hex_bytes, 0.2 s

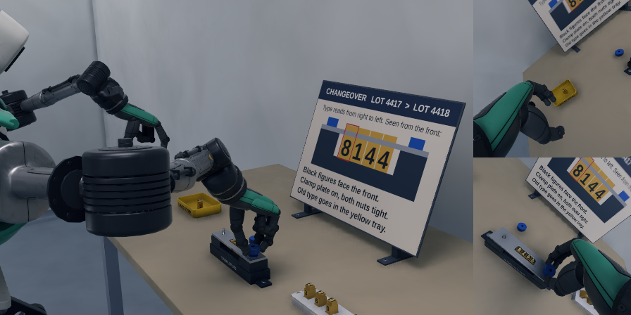R 14 445 978, -1 100 2, 80 0 60, 18, tips 13 31 124, 24 63 125, 6 64 125, -10 43 56, -22 42 51. L -226 346 1290, 0 100 -1, -87 0 -49, 51, tips 15 -14 124, 23 -80 126, 6 -79 125, -10 -40 66, -21 -39 59. Base. Camera 511, -1 27 96, 100 4 0

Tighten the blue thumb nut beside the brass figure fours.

7FD8058017FE7FCD01F7E8198027FD8008008008027F57F3800800800800800800800800800800800800789800800800800800800800800800800800800800800800800800800
